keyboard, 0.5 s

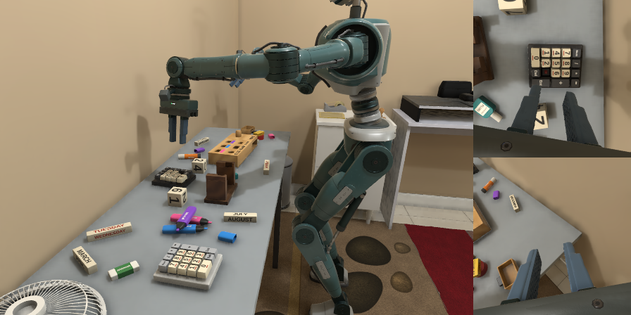R -11 217 1631, -56 64 -52, -68 0 74, 29. L -179 288 939, -7 99 -12, -85 0 52, 29. Base. Camera 426, 0 35 94, 100 0 0

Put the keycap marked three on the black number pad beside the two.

L> d37 r32 w52 e20
